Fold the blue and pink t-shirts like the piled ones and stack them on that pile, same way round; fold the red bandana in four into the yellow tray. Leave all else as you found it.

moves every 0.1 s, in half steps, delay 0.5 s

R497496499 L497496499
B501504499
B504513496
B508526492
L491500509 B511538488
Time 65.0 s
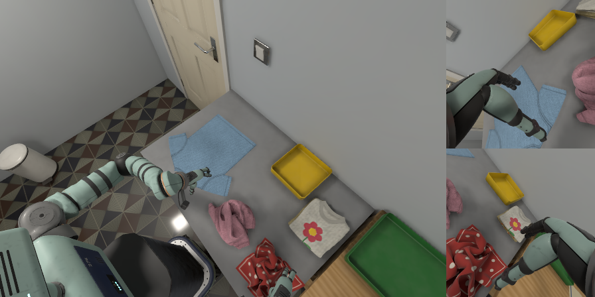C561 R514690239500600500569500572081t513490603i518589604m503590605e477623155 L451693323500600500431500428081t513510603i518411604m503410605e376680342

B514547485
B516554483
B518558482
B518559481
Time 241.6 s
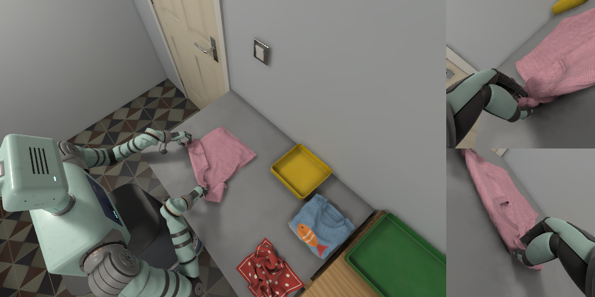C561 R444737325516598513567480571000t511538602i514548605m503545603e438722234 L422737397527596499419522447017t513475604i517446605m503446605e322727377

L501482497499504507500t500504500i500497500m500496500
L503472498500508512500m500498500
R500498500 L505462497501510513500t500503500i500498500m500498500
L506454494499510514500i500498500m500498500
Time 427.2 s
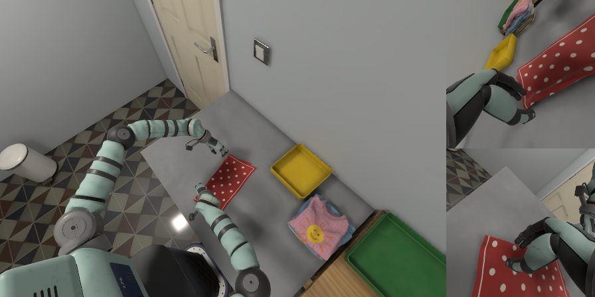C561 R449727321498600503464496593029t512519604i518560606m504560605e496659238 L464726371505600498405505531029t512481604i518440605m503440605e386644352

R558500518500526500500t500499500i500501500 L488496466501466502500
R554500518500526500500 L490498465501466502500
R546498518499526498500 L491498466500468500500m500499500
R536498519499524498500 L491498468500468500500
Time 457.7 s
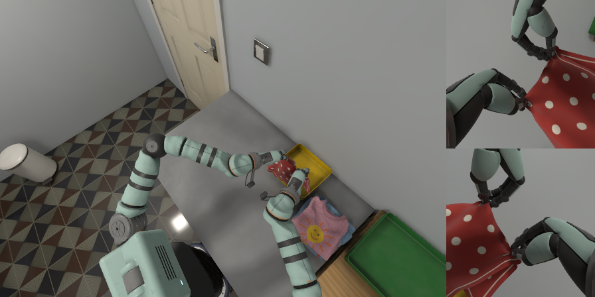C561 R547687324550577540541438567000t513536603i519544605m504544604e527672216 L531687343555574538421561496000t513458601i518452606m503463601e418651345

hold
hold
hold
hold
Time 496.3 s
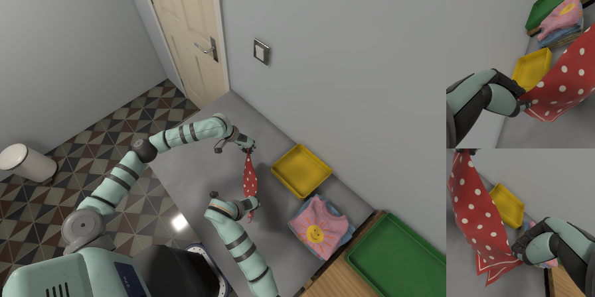C561 R497699300505600502592494538000t511537603i517543605m502543604e504675224 L499699358506600500401506511000t515465603i519453605m503456604e403663346

R460516497500496500500 L460516497
R460516497500496500500 L460516497499500498500
R460514497502496499500 L458514498498500497500
R460514497502496499500 L458514498500500496500
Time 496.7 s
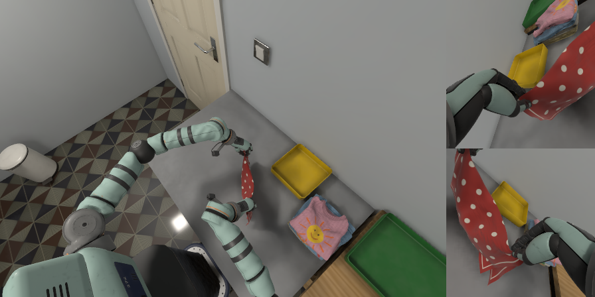C561 R493704300505600502592494539000t511537603i517543605m502543604e503678224 L494704358506600500401506511000t515465603i519453605m503456604e397666348

R458516498 L458516498500500496500
R458516498500496500500 L460516497
R460518497e493492516 L460518497500500496500
R461520496502496499500e495488516 L460520497499500494500
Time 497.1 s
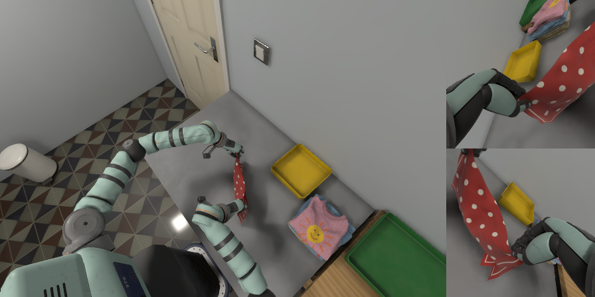C561 R484709300506600502590494542000t511537603i517543605m502543604e499680227 L485709359507600500401507511000t515465603i519453605m503456604e388667350

R464520497 L461522496498502492500
R464522497502498499500 L462524498500502491500
R464524497501498497500 L463526500500500491500
R467524498500496500500 L466526496498500492500
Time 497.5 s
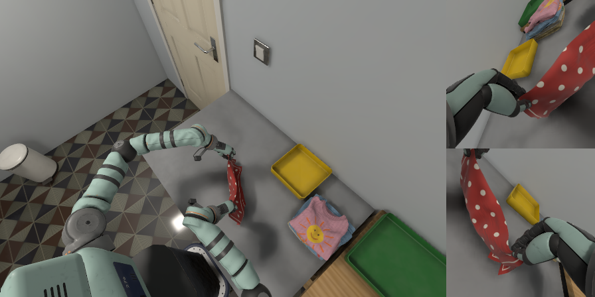C561 R474713301506600503589493545000t511537603i517543605m502543604e495682230 L475713359510599499401510511000t515465603i519453605m503456604e375670351

R469524497500496500500 L467526498499500494500
R469526497 L469526497499500494500
R471526498 L470526499
R473524497500498500500 L471526498501500497500
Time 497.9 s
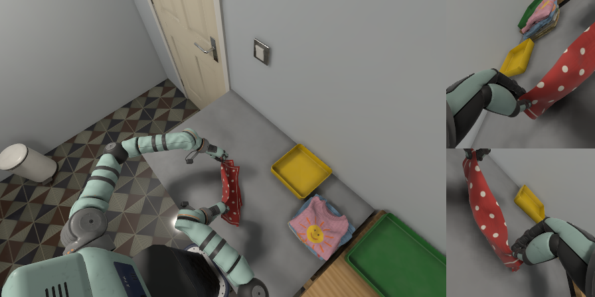C561 R466719301507600504588491547000t511537603i517543605m502543604e492684233 L467719359516599499402516511000t515465603i519453605m503456604e365673350

R473524497e478520501 L474526498501500497500
R476524497e477524499 L476524497
R478522498500498500500 L480522497
R480524497501498502500 L483522498499500503500m501507497
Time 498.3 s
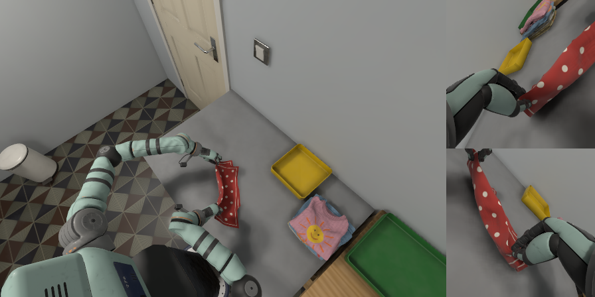C561 R460724301508600504587491549000t511537603i517543605m502543604e488687234 L461725359521598498403521511000t515465603i519453605m503456604e359675348

R483522498 L487520498501500506500
R486522499499500503500 L489518497501500511500
R492514498 L494508497
R495504496 L496500497
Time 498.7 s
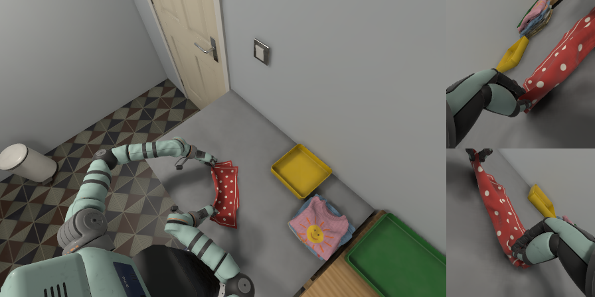C561 R454731301508600504586491549000t511537603i517543605m502543604e483691235 L455731359523597498403523511000t515465603i519453605m503456604e354678346

L498498497501500502500
hold
hold
hold
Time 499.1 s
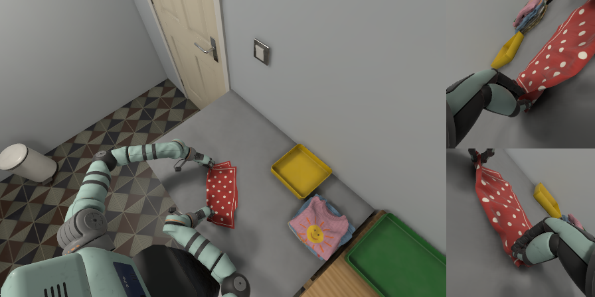C561 R450737301507600504586492550000t511537603i517543605m502543604e480693235 L451737360518598498402518511000t515465603i519453605m505457604e353679346

hold
L501496497
L503496496
hold
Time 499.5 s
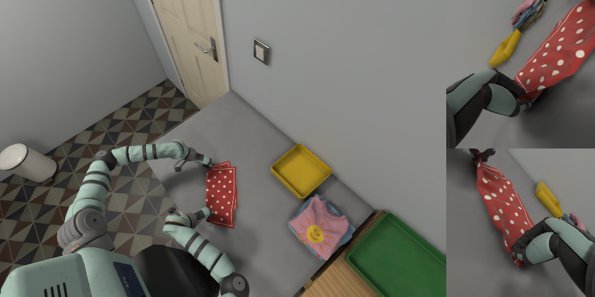C561 R450737301506600504586492550000t511537603i517543605m502543604e480694235 L451737360517599498402517511000t515465603i519453605m505457604e353679346

hold
L499498498500498504500
L497500499500494509500
L497498499501492511500t500483492i498514494m499503498
L498498501501494511500t498495498i499505498m499498500
L498496501501496506500t497508501i499495500m499491501
L496496500t497506501i500498500m499495501
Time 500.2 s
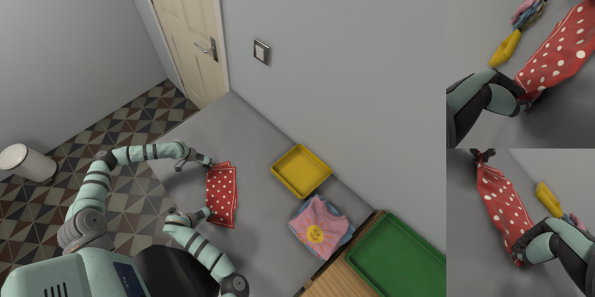C561 R450737301506600504586492550000t511537603i517543605m502543604e480693235 L451737359516599498402517511000t515465603i519453605m505457604e354679346

L495496498t498512501i500492500m499490501
L495496498t499505500i500497500m500497500
L495496498t500507500i500493500m500493500
L495498496t500501500i500498500m500499500
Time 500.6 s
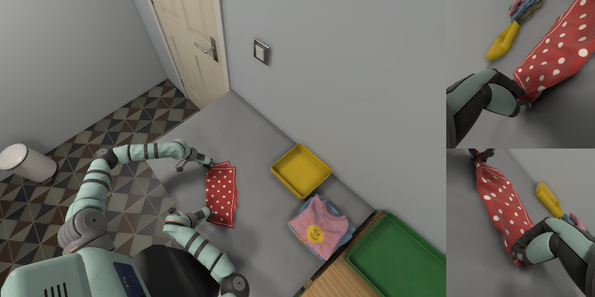C561 R450737301506600504586492550000t511537603i517543605m502543604e480694235 L451738360509600499401509506000t514466604i518453605m504454605e356676347

L495498496t500506500i500493500m500494500
L494496497t500502500i500498500m500498500
L494496497t500507500i500493500m500493500
L494496497
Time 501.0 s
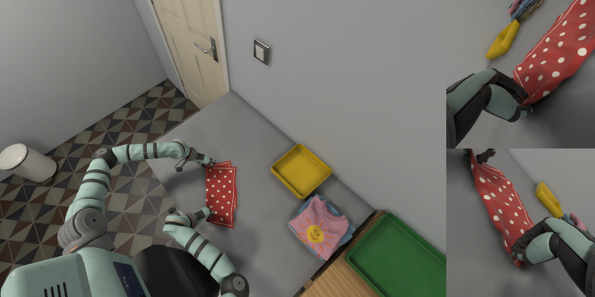C561 R450737301506600504586492550000t511537603i517543605m502543604e480694235 L450738361509600499401509506016t512475604i518447605m503446605e355676347

L494496497
L494496497
L494496497
L494496497
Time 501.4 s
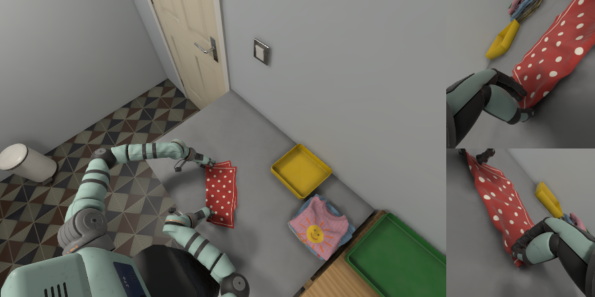C561 R450737301506600504586492550000t511537603i517543605m502543604e480694235 L448738360509600499401509506026t512479604i518442605m503441605e354676347

L494496497
L491494496
L491494496
L491496496
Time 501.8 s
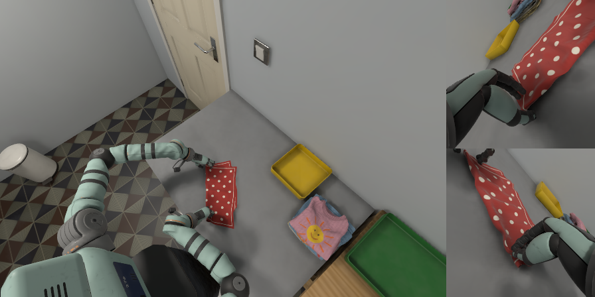C561 R450737301506600504586492550000t511537603i517543605m502543604e480694235 L447738360509600499401509506034t512483604i518437605m503437605e352675347

hold
hold
hold
L501486497i500501500m500501500
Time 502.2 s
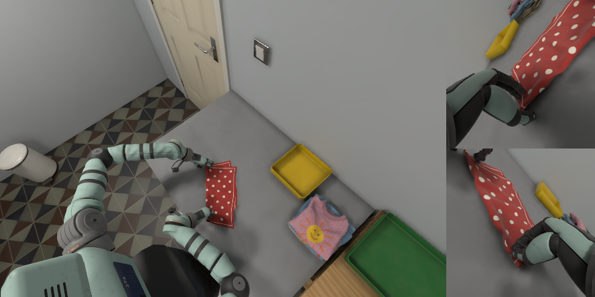C561 R450737301506600504586492550000t511537603i517543605m502543604e480694235 L446738360509600499401509506034t512484604i518437605m503437605e351674347

L503478496501500502500t500499500
L505478493t501495500i500503500m500502500
L507484492t500498500i500502500
L511490491t501497500i500503500
L514494492t500501500i500501500
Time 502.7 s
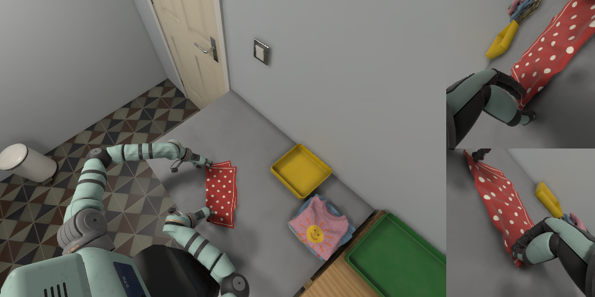C561 R450737301506600504586492550000t511537603i517543605m502543604e480693235 L445738360509600499401509506034t512484604i518437605m503437605e350674347

L514498492
L512500493i500499500
L506504494
L501508497
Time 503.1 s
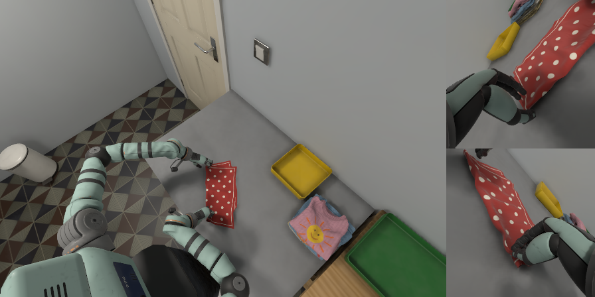C561 R450737301506600504586492550000t511537603i517543605m502543604e480693235 L446734359508600500401508506029t513481604i518440605m503439605e351672348

L499510498
L498512497
L498516497
L501514497
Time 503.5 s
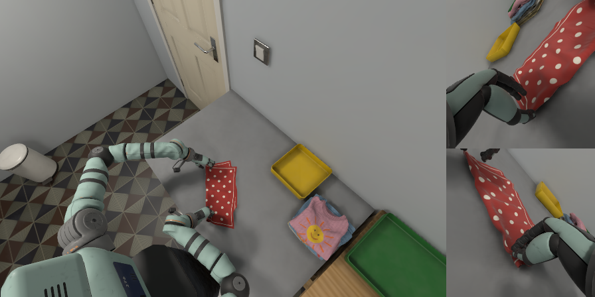C561 R450737301506600504586492550000t511537603i517543605m502543604e480693235 L449734358508600500401508506029t513481604i518440605m503439605e353674348

L501506497
hold
hold
Lt500498500i500502500m500502500
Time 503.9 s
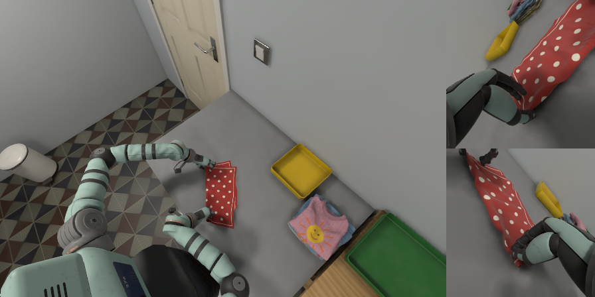C561 R450737301506600504586492550000t511537603i517543605m502543604e480694235 L449738358508600500401508506030t513482604i518440605m503439605e354676347

L501498497t500496499i500503499
L501498497501500502500t501487497i499509498m500504499
Lt501484496i499511497m500505498
L501496497t502479493i499513496m500507497
Lt502480492i500513495m501508497
L501496497t502486494m501507498
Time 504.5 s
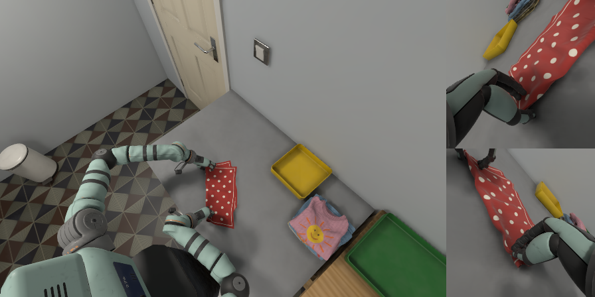C561 R450737301506600504586492550000t511537603i517543605m502543604e480693235 L449740358508600500401508506029t513481604i518440605m503440605e354677347

Li500510497
L501496497t501487494i499511496m500504499
Lt501486494i499512496m500504500
L501496497499500503500i500513495m500505499
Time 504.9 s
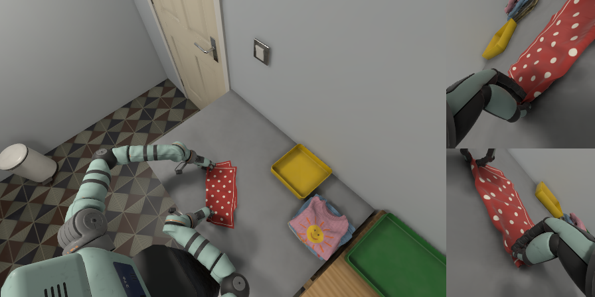C561 R450737301506600504586492550000t511537603i517543605m502543604e480693235 L449740358507600500400507506003t514464600i517452602m503446603e354677347

L503498498t502485493i500514495
Lt502484492i500515494m500505498
L501496497m500505499
Lt501483492i499515494
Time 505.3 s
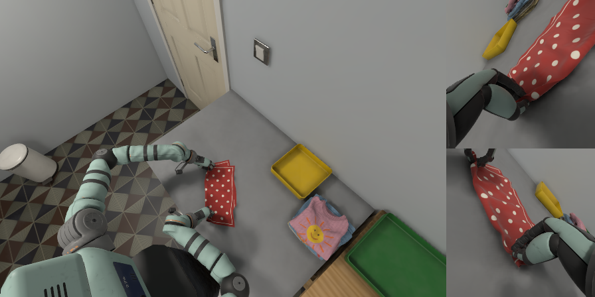C561 R450737301506600504586492550000t511537603i517543605m502543604e480693235 L449740358507600500400507506000t514463600i517451603m504451602e355677347

hold
Lt500482492i497515494m500505498
Lt500481491m500506497
hold
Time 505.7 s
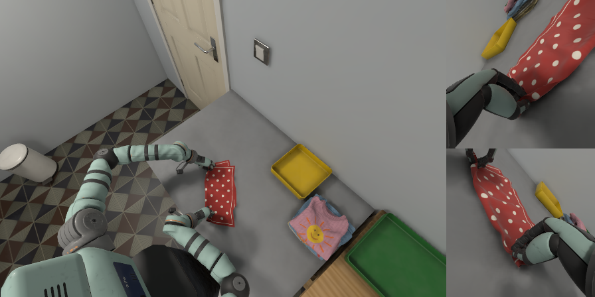C561 R450737301506600504586492550000t511537603i517543605m502543604e480693235 L450740358506600499400506506000t515463601i519452604m504453603e356677347

Lt501481490i494515493
Lt502482491m500506498
Li496515493
hold
Lt505482491i501516493
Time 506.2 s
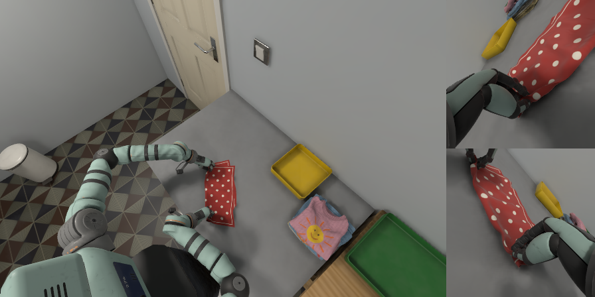C561 R450737301506600504586492550000t511537603i517543605m502543604e480693235 L450740358506600499400506506000t514462601i522454604m504454603e356677347

Lm501506498
Lt504481490i500516492
hold
Li501517492
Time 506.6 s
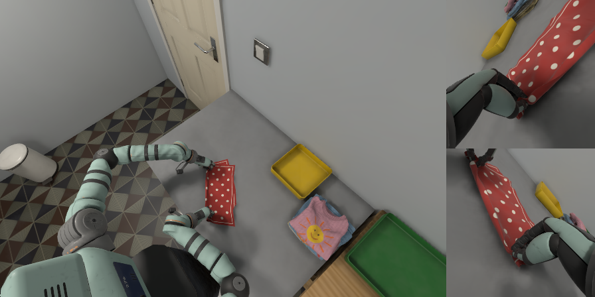C561 R450737301506600504586492550000t511537603i517543605m502543604e480693235 L450740358506600499400506506000t511462601i516454604m503454603e356677347

Lm500507497
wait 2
Li501517492
hold
R501496497 L501496497
R502488499 L503488496t505480490
R504478500 L505478497
R504472500498500501500 L508470498501502502500
R507468501 L508466498
R510466501499500503500 L510464497
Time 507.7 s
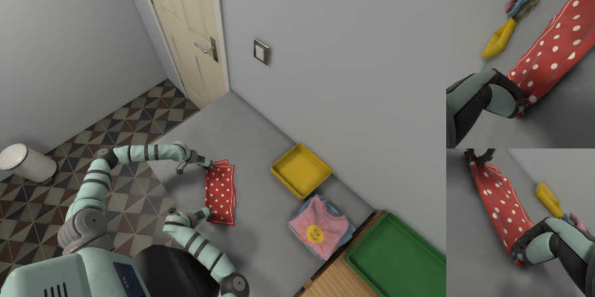C561 R450737301506600504586492550000t511537603i517543605m502543604e480693235 L450740358506600499400506506000t511462602i516454605m503455603e356677347

R512466500 L512462498
R513464499e512482505 L515460498500502500500
R516462500500502500500 L519460497
R520462498500504500500 L521460497500502500500
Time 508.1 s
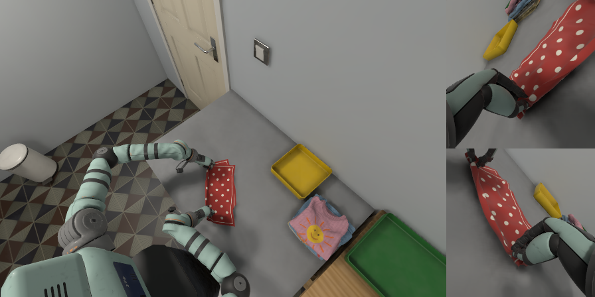C561 R451734302506600503586493550000t511537603i517543605m502543604e481693235 L451736358506600500400506507000t511462602i517454605m503455604e356675348

R526462497500504500500e521470504 L526458497
R530462497500504500500e532452505 L529458498500502500500
R534460495500504500500e535446506 L532458496
R536460494500504500500e535444501 L537458496500502500500
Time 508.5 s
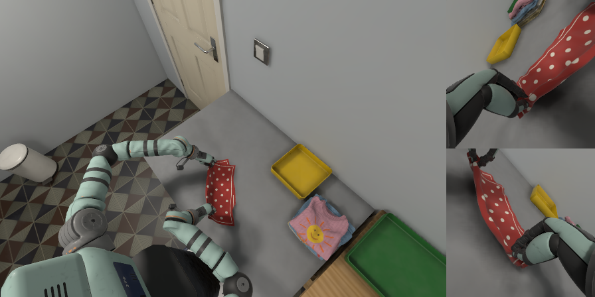C561 R454726302505600503586494550000t511537603i517543605m502543604e484689236 L454728358505600500400505508000t511462602i517454605m503455604e359671350

R538462495500506500500e533444498 L539458497502502499500
R538462495e530446497 L539460497502502499500
R538464495500504500500e527460492 L538464495500502500500
R539466497500504500500 L541464496
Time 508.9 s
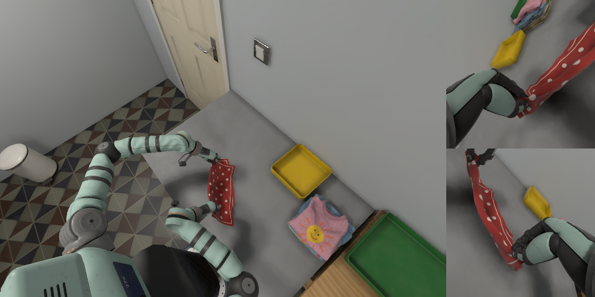C561 R459719303505600503588495548000t511537603i517543605m502543604e488683236 L459720358505600499401505509000t511462602i517454605m503455604e362669351

R539466497500504500500 L541462496
R539468497 L539464497
R539470497500504500500 L539468497502500499500
R538472495 L541470496
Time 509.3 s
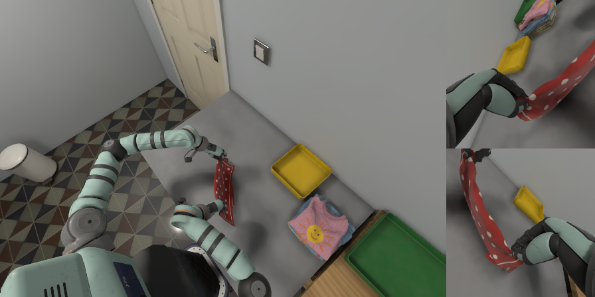C561 R468710302505600503589494545000t511537603i517543605m502543604e497669235 L469711358505600499401505511000t511462602i517454605m503455604e372667352

R538472495500502500500 L541470496
R538474495502504499500 L539474497
R537476496 L537476496
R533480498499502498500 L534476495
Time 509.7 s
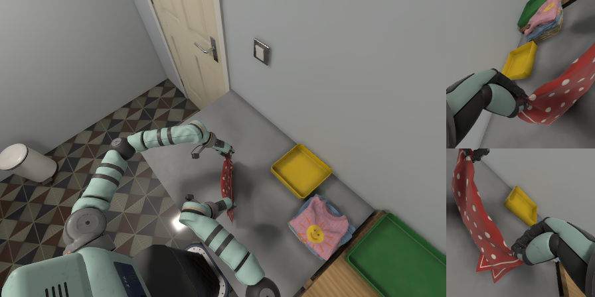C561 R477704302505600503590495543000t511537603i517543605m502543604e501665232 L478704358505600499401505511000t511462602i517454605m503455604e382665352

R530480497 L532476496
R529482495500502500500 L530480497
R528484496500504500500 L530484497
R525486495 L528484496
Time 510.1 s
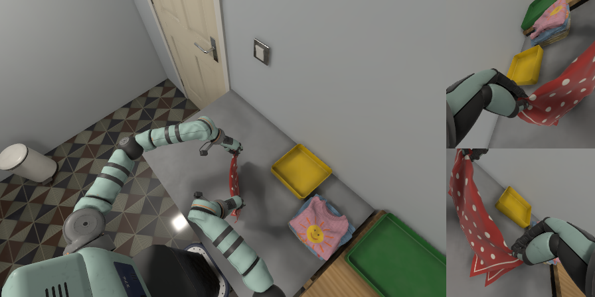C561 R486698301505600503591495540000t511537603i517543605m502543604e505663228 L487699357505600499401505511000t511462602i517454605m503455604e391663350

R520486496 L522486495
R511490496 L511490496
hold
hold
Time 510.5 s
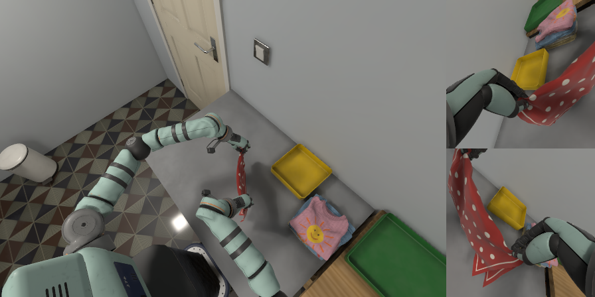C561 R492695301505600502592495539000t511537603i517543605m502543604e506662227 L493695357505600499401505511000t511462602i517454605m503455604e397662349

hold
hold
hold
L499496498
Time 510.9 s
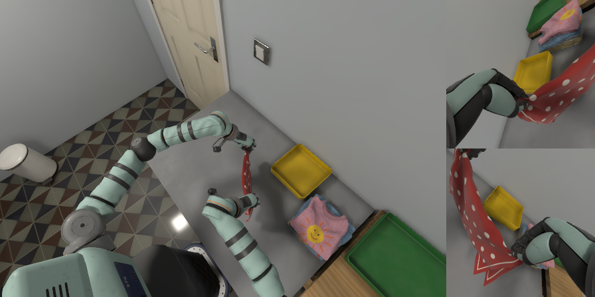C561 R496693301505600502592495538000t511537603i517543605m502543604e507661225 L498693357505600499401505511000t511462602i517454605m503455604e402660347

hold
hold
hold
hold
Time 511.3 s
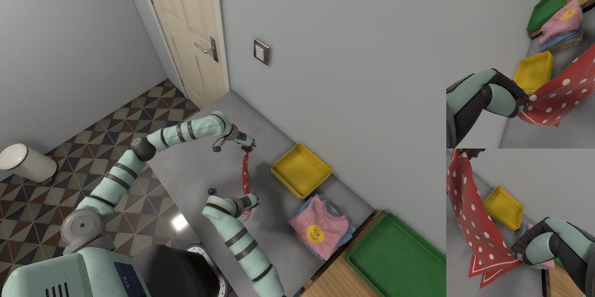C561 R496693301505600502592495538000t511537603i517543605m502543604e507661225 L498693357506600500401506511000t511462602i517454605m503455604e402660347

hold
hold
hold
R499506498e496516500 L498506497
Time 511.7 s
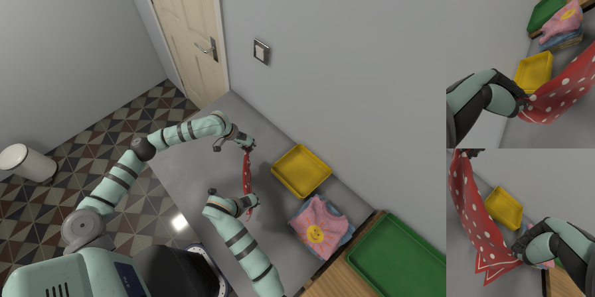C561 R496693301505600502592495538000t511537603i517543605m502543604e507661225 L498693357506600500401506511000t511462602i517454605m503455604e402660347

R499514498e496522500 L498514497
R497518495e497520499 L496518497
R495518496 L495520498
R494518497 L495516498
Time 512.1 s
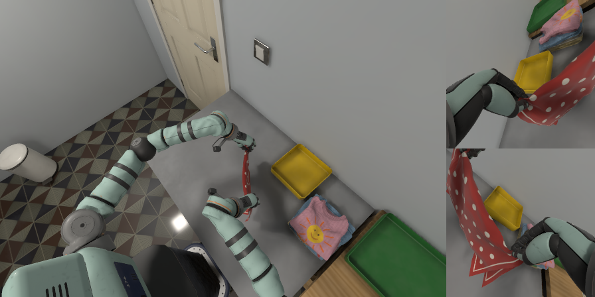C561 R496693301505600502592495538000t511537603i517543605m502543604e507661225 L498693357506600500401506511000t511462602i517454605m503455604e402660347

R493518495 L492516498
R490514494 L489514497
R488510495 L487510498
R482506496 L483506498
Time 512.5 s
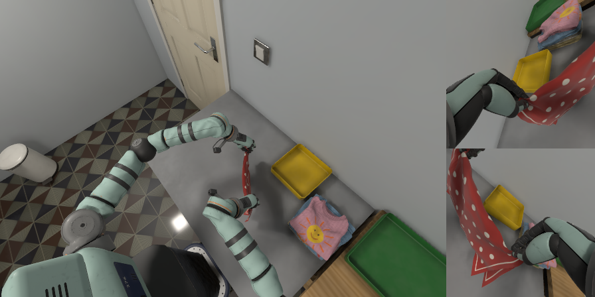C561 R496696301505600502592495538000t511537603i517543605m502543604e507664225 L498696357505600500401505511000t511462602i517454605m503455604e401662347

R476504497 L476504497
R470504499 L470502499
R465502499500498500500 L465502499e471496509
R462502498 L461502496
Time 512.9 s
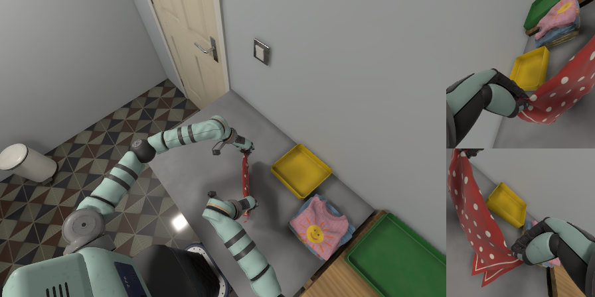C561 R494701301505600502592495538000t511537603i517543605m502543604e506667225 L496701358506600500401506511000t511462602i517454605m503455604e399665348

R460502497 L461502496
R462504498500498500500 L462504498
R464504497 L464504497
R464504497501498502500 L464504497
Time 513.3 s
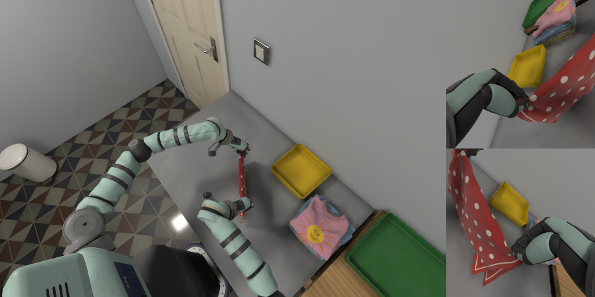C561 R490703301505600502592495538000t511537603i517543605m502543604e505667227 L492702358506600500401506511000t511462602i517454605m503455604e394666349

R467504498 L467504498
R467504498500498500500 L467504498
R467504498500496500500e484510513 L467504498
R467506498 L469506497
